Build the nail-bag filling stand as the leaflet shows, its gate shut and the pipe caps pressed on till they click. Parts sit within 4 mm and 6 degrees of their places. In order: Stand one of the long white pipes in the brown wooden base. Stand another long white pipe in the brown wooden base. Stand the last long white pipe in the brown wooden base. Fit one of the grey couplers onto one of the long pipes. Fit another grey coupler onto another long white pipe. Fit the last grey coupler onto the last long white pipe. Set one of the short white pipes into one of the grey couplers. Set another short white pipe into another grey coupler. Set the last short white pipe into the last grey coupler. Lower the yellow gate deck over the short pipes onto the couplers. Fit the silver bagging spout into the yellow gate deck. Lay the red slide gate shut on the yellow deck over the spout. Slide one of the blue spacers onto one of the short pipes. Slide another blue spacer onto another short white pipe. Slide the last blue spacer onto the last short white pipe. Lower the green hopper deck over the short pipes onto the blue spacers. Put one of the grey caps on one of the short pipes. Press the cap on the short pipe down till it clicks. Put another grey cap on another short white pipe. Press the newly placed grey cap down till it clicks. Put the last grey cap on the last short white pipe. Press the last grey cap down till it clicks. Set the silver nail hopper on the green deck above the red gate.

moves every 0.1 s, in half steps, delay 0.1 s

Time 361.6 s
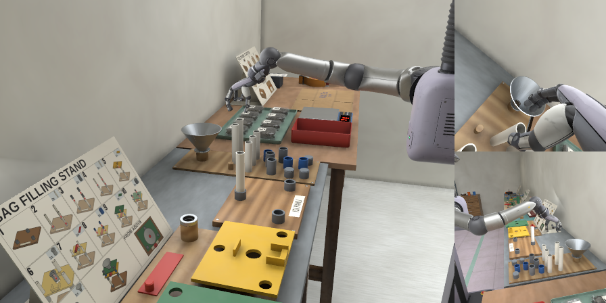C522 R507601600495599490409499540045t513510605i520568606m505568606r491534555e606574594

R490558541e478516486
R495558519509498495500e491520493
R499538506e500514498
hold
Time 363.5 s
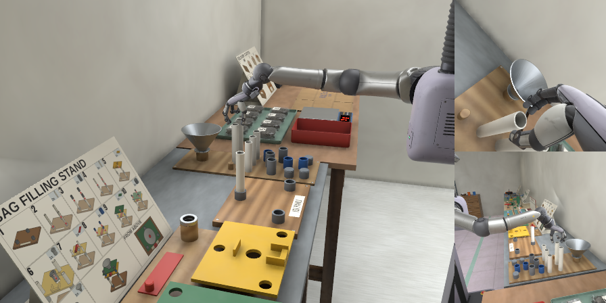C522 R506617607500600500407500537036t513514605i520563606m505563606r491534555e602578591

R500554498t500504500i500493500m500494500
R501534496t500505500i500493500m500494500
R502516498t500505500i500493500m500494500e500514498
Rt500505500i500493500m500494500
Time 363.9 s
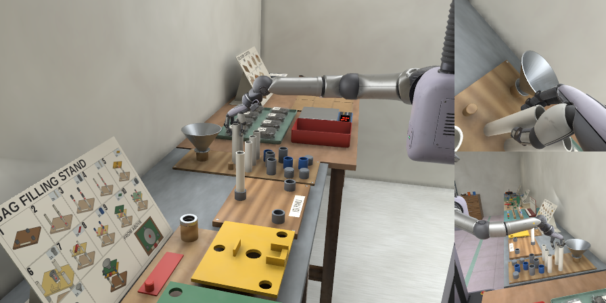C522 R506626607500600500407500537024t513519605i520555606m505556606r491534555e602581591

Rt500504499i499497499m500498499
Rt501510498i499496498m500497498r500500499
R500498498t501516496i498494497m500495497r500500497
R501484496t501516495i498493497m500494497
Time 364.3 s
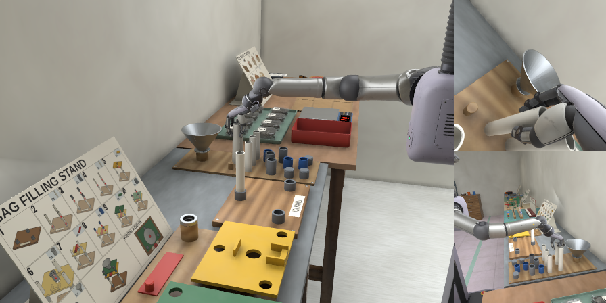C522 R506627607500600500407500537020t513520605i520552606m505553606r491534555e602582591

R501468496
R501450496t501514496m500493497r500500498
R500444498r500500498
R500456498i499492498r500500498
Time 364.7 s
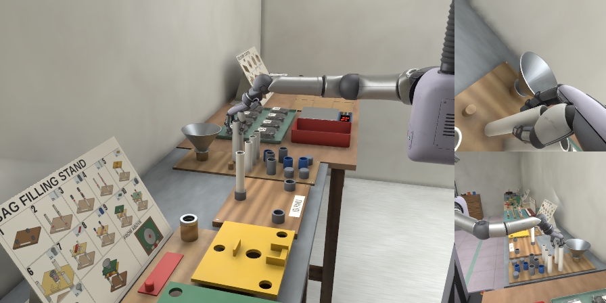C522 R506623607500600500407500537019t513522604i520552605m505554605r492534552e602580591

hold
Rr500500498
hold
hold
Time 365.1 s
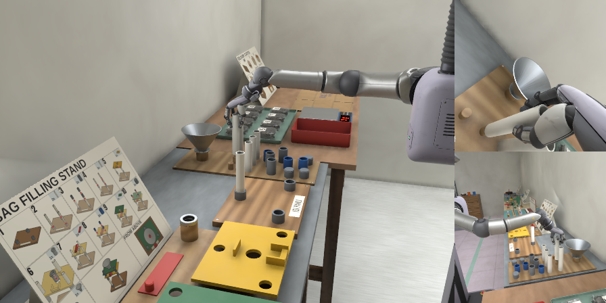C522 R505618607500600500407500537019t513522604i520552606m505554605r492534550e602578591

R503476496r500501498
R503452492
R505420479500498500500e499474504
R510400461500496500500e501474504
